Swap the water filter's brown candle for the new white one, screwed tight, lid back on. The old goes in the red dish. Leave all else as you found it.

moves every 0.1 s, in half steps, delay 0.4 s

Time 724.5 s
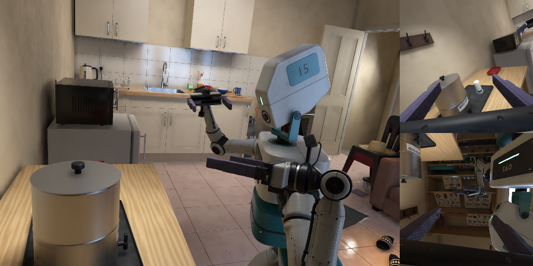C514 R517546534517507402598487516128e538608618 L519562429413507549549522584128e570631381

hold
R500496500 L500496500
R500488500e500488500 L500488500e500488500
R500478500e500476500 L500478500e499478502
R500466500e500466500 L500466500e499468502
R500456500e498458499 L500458500e501456498
R500448500e496450499 L500448500e500446492
R500454500e498454499 L500452500e499452496
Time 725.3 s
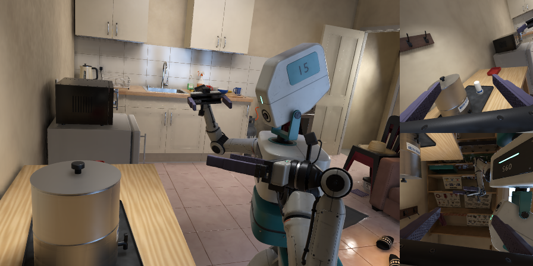C514 R517544534517507402598487516128e538606618 L519560429413507549549522584128e570629381

R500456500e500456500 L500456500e500456500
R500458500e500458500 L500458500e499460502
R500458500e500458500 L500458500e500460500
R500458500e500460500 L500458500e500460500
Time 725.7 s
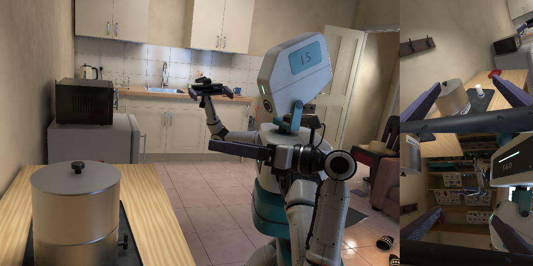C514 R517534534517507402598487516128e537597618 L519550429413507549549522584128e570620380

R500458500e500458500 L500458500e500458500
R500458500e500458500 L500458500e500458500
R500458500e500458500 L500458500e500458500
R500460500e502460501 L500458500e500460500
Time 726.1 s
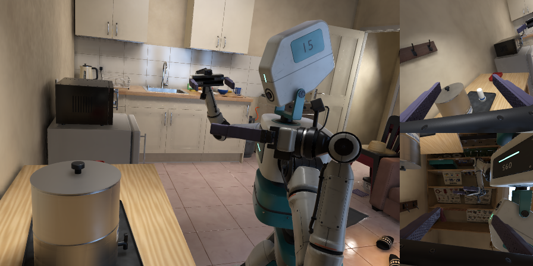C514 R517525534517507402598487516128e537588617 L519541429413507549549522584128e570610380

R500462500e502460501 L500460500e499462502
R500460500e502460501 L500460500e499462502
R500456500e500458500 L500458500e500458500
R500458500e500458500 L500460500e500460500
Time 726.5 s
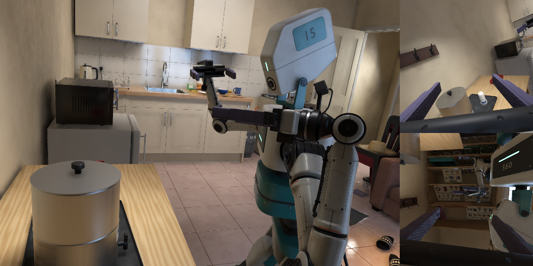C514 R517516534517507402598487516128e537578617 L519531429413507549549522584128e570601380

R500460500e500460500 L500460500e500460500
R500466500e502464501 L500466500e501466504
R500474500e506472502 L500474500e501476511
R500486500 L500486500e500488508
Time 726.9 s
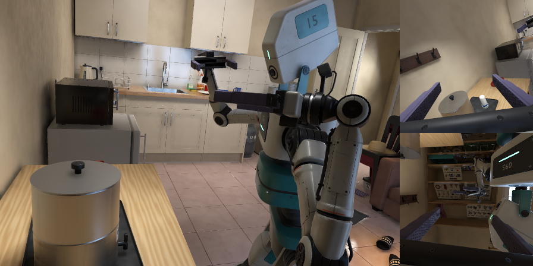C514 R517507534517507402598487516128e537569618 L519522429413507549549522584128e570592380

hold
hold
hold
hold
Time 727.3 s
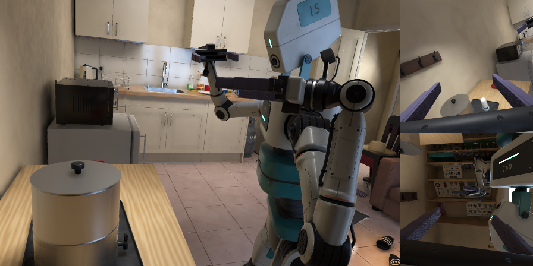C514 R517500534517507402598487516128e538562618 L519516429413507549549522584128e570585381

hold
B502500506
B506500516
R498500499 B510500527
B515501538
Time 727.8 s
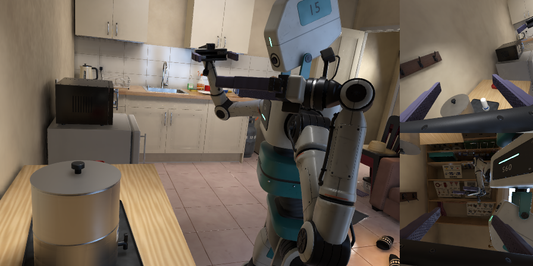C514 R517500534517507402598487516128e538561618 L519516429413507549549522584128e570584381

L501500498 B518501548
R497500497 B521501557
R499500498 B524501564
B526502569
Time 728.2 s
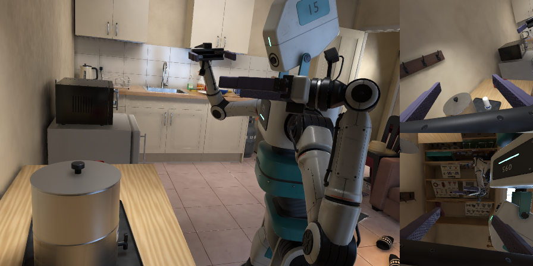C514 R514500531521507402597487520128e530561615 L520516426411507545546522586128e573584380

B528502573
B529502577
B529502578
B528502577
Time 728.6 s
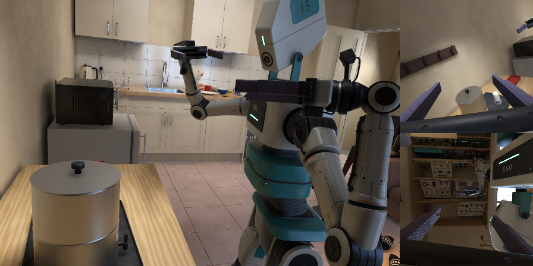C514 R501500516537507407592487536128e504561602 L525515414405507530531522593128e585584378

B528502574
B526502571
R500500500500500500500 L500500500 B524501565
B522501558
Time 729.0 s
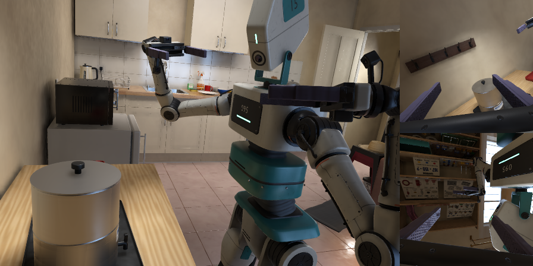C514 R488500493558507418582487556128e471561578 L535516400400507507508522597128e602584379

B519501549
B515501539
L500500500 B510500529
B506500519
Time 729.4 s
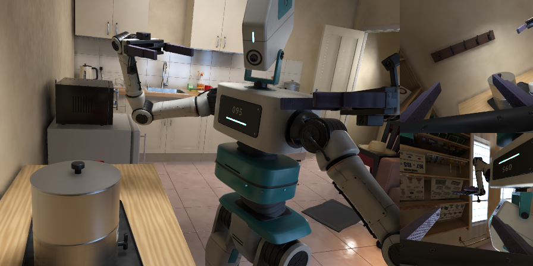C514 R482500470574507433567487573128e446561549 L548516389401507485487522597128e617584383

hold
R499500502 L498500501
hold
hold
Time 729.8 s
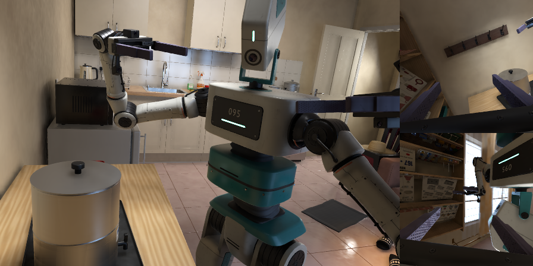C514 R480500456582507443558487581128e435561530 L556516383404507473475522594128e626584386

hold
hold
Le492500493
Le475496480
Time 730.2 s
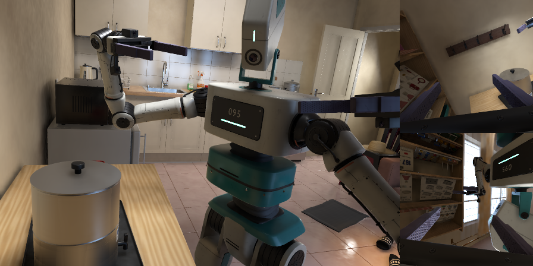C514 R480500455582507444557487581128e434561528 L556516383404507472474522594128e627584387

Le463494470
Le460492467
Le460490467
Le459486469
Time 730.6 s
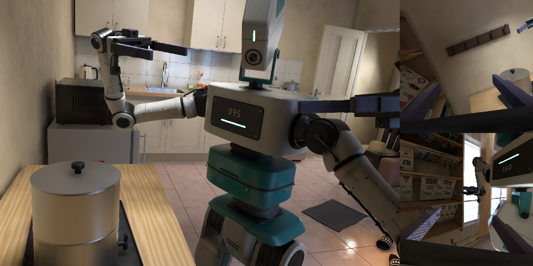C514 R480500455582507444557487581128e434561528 L556516383404507472474522594128e626584386

Le459486471
Le456484472
Le456482472
Le456478474
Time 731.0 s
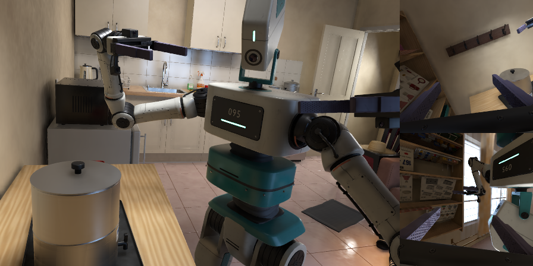C514 R480500455582507444557487581128e434561528 L556516383404507472474522594128e617583379

Le456478474
R499504502504500499477 L494498500501502498460e468478480
R497510503513500500500 L483494501503504497460e494484492
R491520508526504497500 L463486504504506493460e518480497
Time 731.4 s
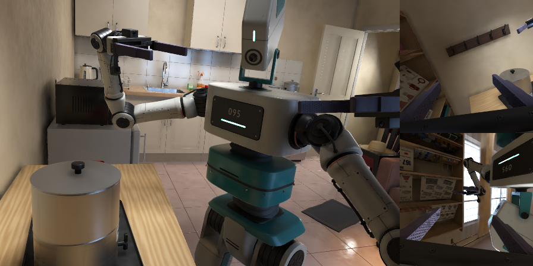C514 R480500455582507444557487581128e434561528 L556516383404507472474522594128e608579373

R488534513543506496500 L439476507508510488460e533468493
R484546518558510495500 L416472510509514484470
R481554521566514495500 L395476514510518480500
R483550520562516496500 L399484517510518482500
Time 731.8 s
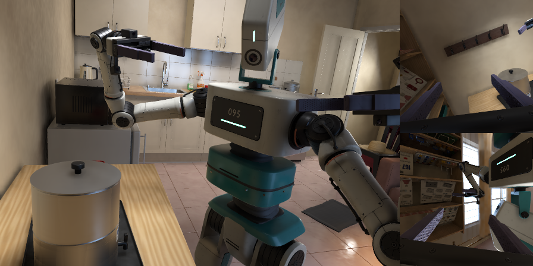C514 R480502455582510444557481580105e434560529 L554515383404509474476521595111e602575369

R485538514547514497500 L420494518508512488500
R488530511536512498500 L437500516505510491500
R488528511534512500500 L440502518504510493500
R490526512531514501500e498488506 L445502517504508493500e536438513
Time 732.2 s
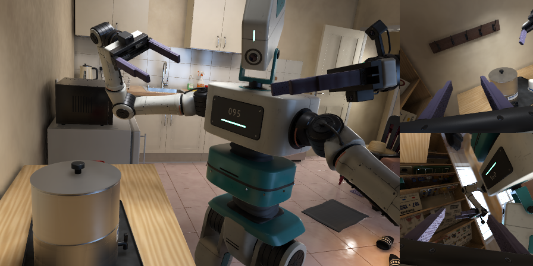C514 R477510459579528446561451563105e433553536 L537510385404523484488517598070e612564368

R491522510527512500500e499482510 L454506513504506495500e499460496
R491522508523512499500e500486513 L459508513503506497500
R491520508523512501500e500486513 L456510514503508497500
R493520508523512501500e500486506 L456510514502506494500
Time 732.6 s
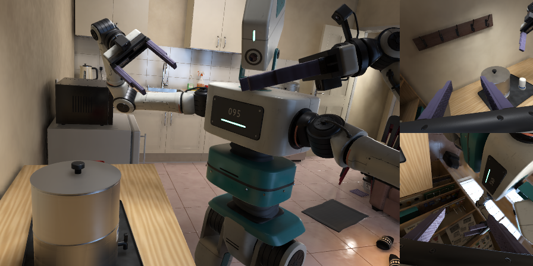C514 R474519462574545450565433535105e433548540 L520511389406534494498512599070e623548369

R491522510525514499500e500488506 L455514518502506492500
R485536514540524499500e500480513 L434528526503508490500
R479548521552534501500 L410546536504510487500
R476554524556540502500 L401558543502510486500
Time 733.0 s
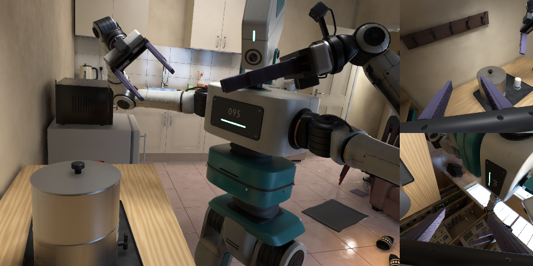C514 R472523464569554452568428516105e433545543 L510513392407538499503510599070e617544366

R475554526555546504500 L403562546502508486500
R475552526554548508500 L409568546503508489500
R476552524552550509500 L413572545503508490500
R476552524547554510500 L416576544501506490500
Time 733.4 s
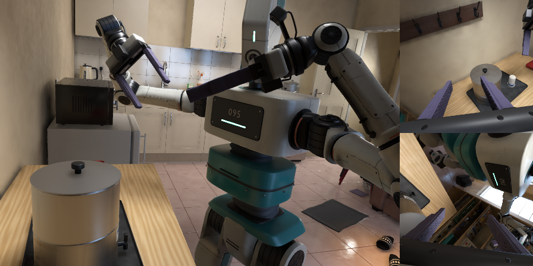C514 R468532467560569459567429478105e433541545 L494520398411546506511507599070e597544361

R474550525545556511500e507468517 L415576545501506490500
R474550525542556515500e509464519 L415576547501506490500
R475550526538558518500e509466517 L415574545501508490500
R475550526534560519500e507480512 L415574541502506492500
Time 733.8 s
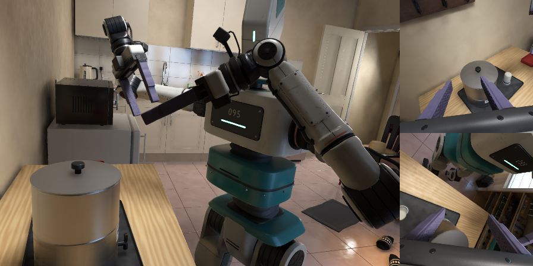C514 R463544473542586471552451430105e434536548 L474535408417554512517504598070e576546361

R474546525530560519500e507478506 L417574540502506492500
R474544524525558522500e507478506 L424566536500504494500
R479538521521550521500e507474504 L436556527499502496500
R487526515514536515500e506478502 L456540516501502498500
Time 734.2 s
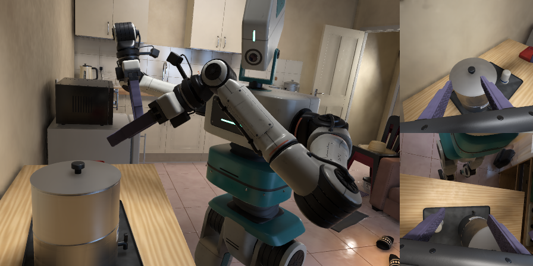C514 R457555479522596485518481404105e436530552 L456552418422561517523502597070e559551366

R491514508507522511500e504484501 L473524506
R497508503503510505500 L487510500
R499502502
L500500500
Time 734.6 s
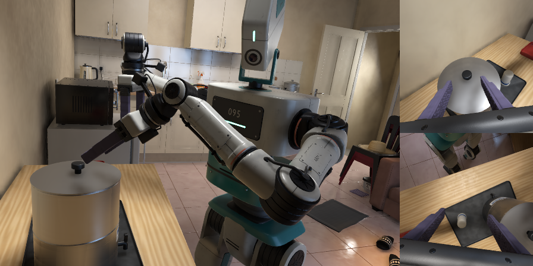C514 R452564484503600498480499402105e437525554 L440566426426565519526501597070e546555373

R500500500500500500500
hold
R500500500 L498502499
L491506502
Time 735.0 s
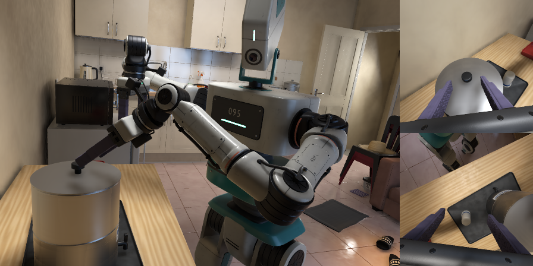C514 R452565484500600500473500404105e438523554 L438568426426564520526500597070e544557375

L484514506
L472524510
L461532511
L466528510
L475520507
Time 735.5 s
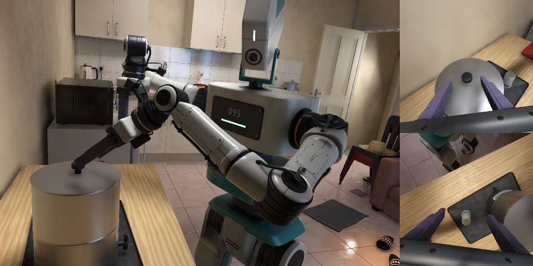C514 R452565484500600500473500404105e438523554 L437568426426564520526500597070e543557375

L484514504
L489510501500500500460
L495504503500500500460
L498500501500500500460
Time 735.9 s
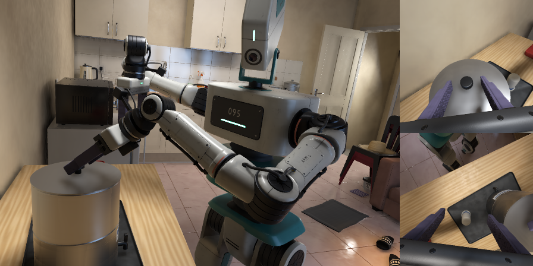C514 R451565484500600500473500404105e438523554 L429574429426564520526500597070e539559379

hold
L500500500500500500460
L500500500500500500460
hold
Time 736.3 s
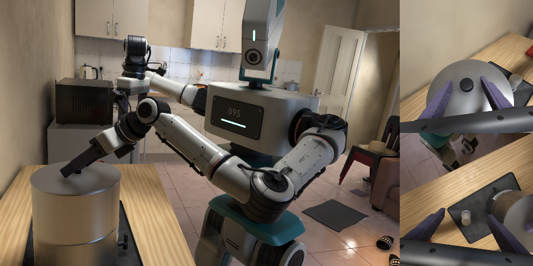C514 R452565484500600500473500404105e438523554 L428576429426565520526500597070e538560381

hold
hold
hold
L500490500
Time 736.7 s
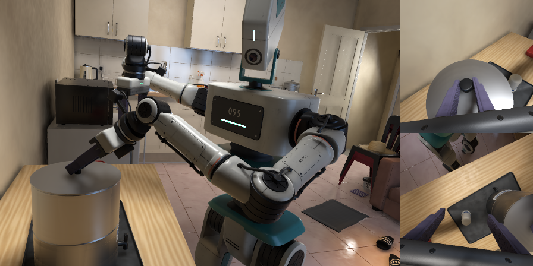C514 R452565484500600500473500404105e438523554 L427576429426565520526500597031e538560381

R499500498 L501476498
R497500489500504500500 L503458489499498502500
R492500477500510500500 L509450471499494502500
R482500455502520501500 L516466440502488501500
R474500434500530500500 L522486415502484501500
R468502413500538500500 L526500401500482500500
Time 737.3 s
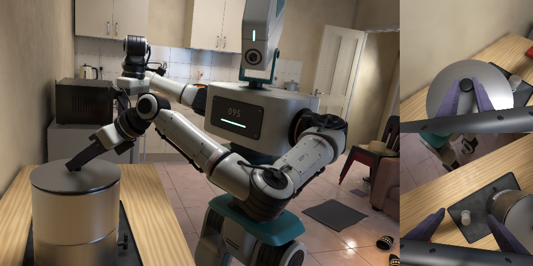C514 R451565484500600500472500404105e438523554 L427573429426565520526500597031e537559381

R464504399500542500500e498472416 L526500401500482500500
R461506394499544502500e507462414 L526500401500480500500
R458506396499546504500 L528502402500480500500
R458508396498546501500 L528500402500482500500
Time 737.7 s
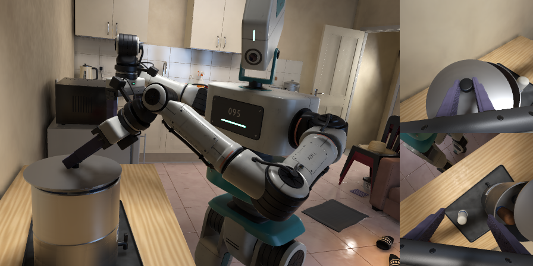C514 R447565472501600500456501410105e436521545 L431567414424564513516500599031e542556376

R460512398498544501500 L526500401500482500500
R465514408497540503500 L526500401498480499500
R471512422497534503500 L527500404498480499500
R478508447498522501500 L525498411500482500500
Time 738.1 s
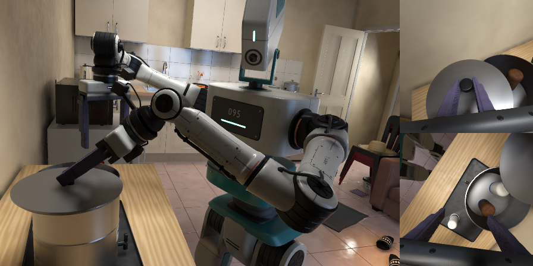C514 R438566450501600501428501430105e437515525 L437568393423564502502500600031e552556370

R486504469499514502500 L521500423500486500500
R492502485 L514500446500490500500
R497500495 L510498467499492502500
L505498485
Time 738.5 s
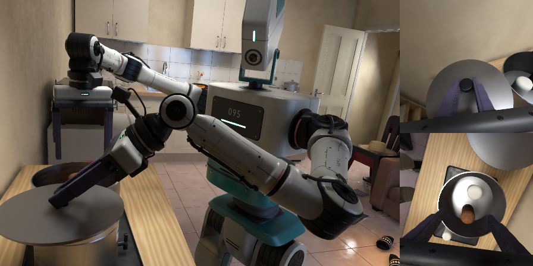C514 R432569431501600501412501453105e440516506 L443568371424565491488500599031e560556366

hold
hold
hold
R498506508498506499460
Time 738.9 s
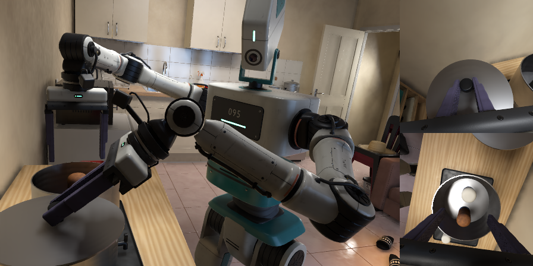C514 R430570428500600501410500456105e442516501 L446568361425564485481500598031e564556365

R493512517498512499460
R491518524500516500460
R489522528500518500500
R489522528500518500478
R489524528501518498500
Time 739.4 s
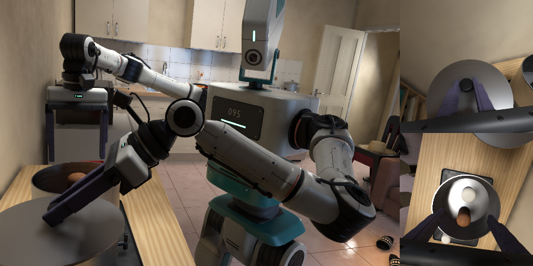C514 R430570429500600500409500458105e442516502 L446568360425564485480500598031e565556365

R490532526501518498500
R491542522500516500500
R494554513
R499562504
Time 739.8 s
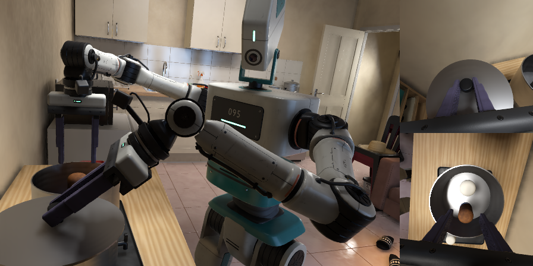C514 R428574435500600500405500470065e439518508 L446568361425564485481500598031e565556365

R500554500
R500540500
R500528500
R500518500
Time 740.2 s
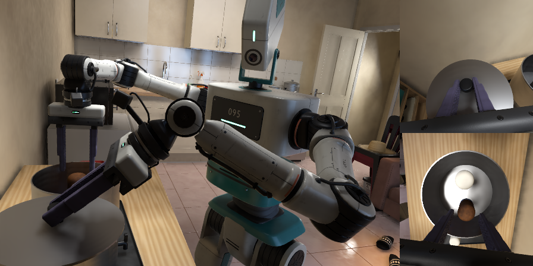C514 R426584439500600500402500480062e436522513 L446568361425564485481500598031e565556365

R500508500
R500502500500500500460
R500500500500500500460
R500500500500500500460
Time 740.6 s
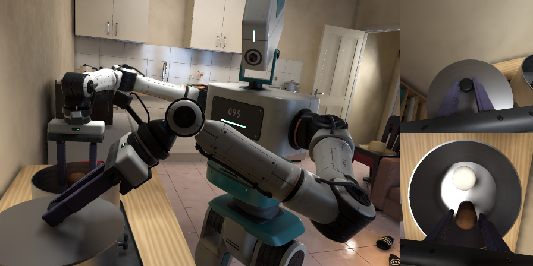C514 R426593439500600500402500480062e435526514 L446568361425564485480500598031e565556365

hold
R500500500500500500490
R500500500500500500490
R500500500500500500490
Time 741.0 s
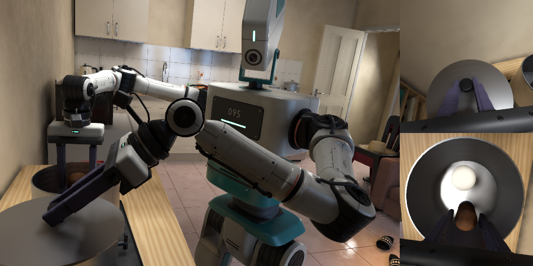C514 R426594439500600500402500480062e435527514 L446568361425564485480500598031e565556365

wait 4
R500500500500458500500
R500500500500422500500
R500500500500440500500
hold
hold
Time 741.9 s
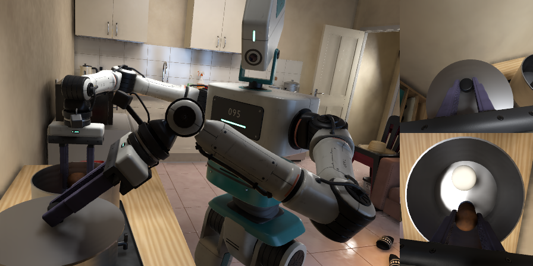C514 R426594439500600500402500480048e435527514 L446568361425564485480500598031e565556365

hold
R500500500500452500500
R500500500500404500500
R500500500500388500500e500500500
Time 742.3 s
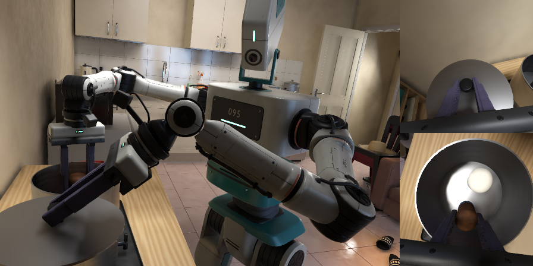C514 R426594439500600500416500445048e435528514 L446568361425564485480500598031e565556365

R500500500500388500500
R502500501500388500500
R502500501500386500500
R502500501500386500500
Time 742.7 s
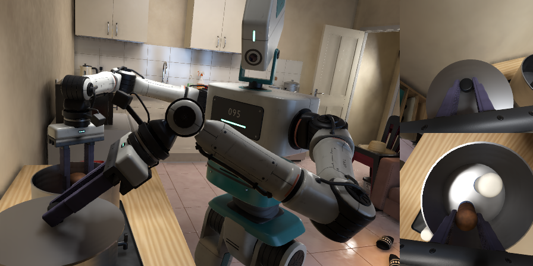C514 R426594439500600500440500420048e435528514 L446568361425564485480500598031e565556365

R502500501500388500500 L502498501
R502500501500388500500
R500500500500386500500
R500500500500386500500
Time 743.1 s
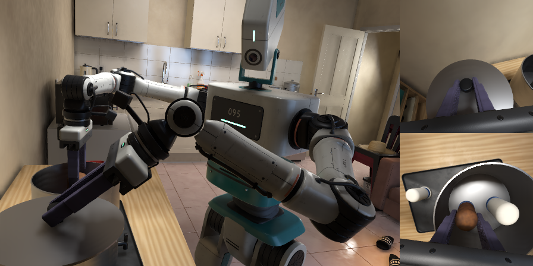C514 R426594439500600500521500402048e435529514 L446568361425564485480500598031e565556365

R500500500500388500500
R500500500500388500500e501496498
R500500500500386500500
R500500500500386500500
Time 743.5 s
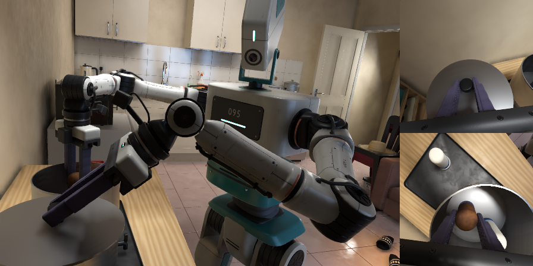C514 R426594439500600500587500452048e434531513 L446568361425564485480500598031e565556365

R500500500500388500500
R500500500500388500500
R500500500500386500500
R500500500500386500500
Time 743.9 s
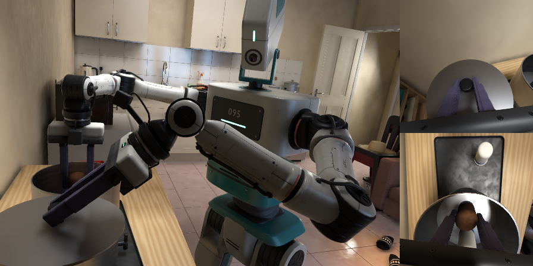C514 R426594439500600500594500534048e434531513 L446568361425564485480500598031e565556365

R500500500500388500500
R500500500500388500500
R500500500500394500511
R500500500500434500500
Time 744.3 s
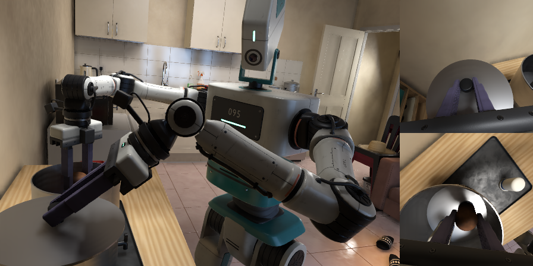C514 R426594439500600500536500593048e434532513 L446568361425564485480500598031e565556365

R500500500500476500500
hold
hold
hold
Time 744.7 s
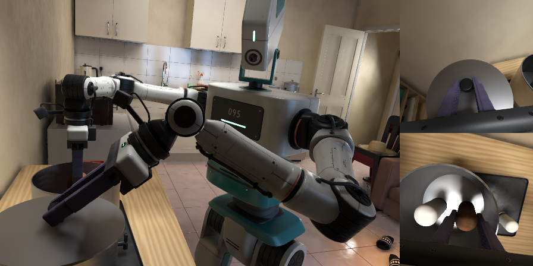C514 R426594439500600500455500590048e434534513 L446568361425564485481500598031e565556365

R500500500500510500500
R500500500500550500500
R500500500500594500500e501492498
R500498500500614500500
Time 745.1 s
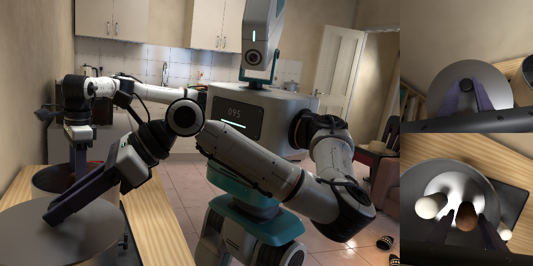C514 R426594439500600500446500584059e434534513 L446568361425564485480500598031e565556365

R500498500500618500500
R502502501500618500500
R500500500500618500500
R500500500500618500500e501490502
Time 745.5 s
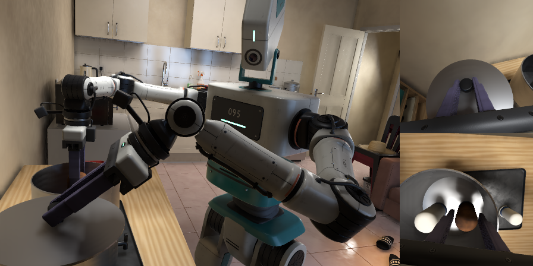C514 R426594439500600500491500600059e434533513 L446568361425564485480500598031e565556365

R500500500500618500500
R500500500500618500500
R502500501500618500500
R500498500499618502500
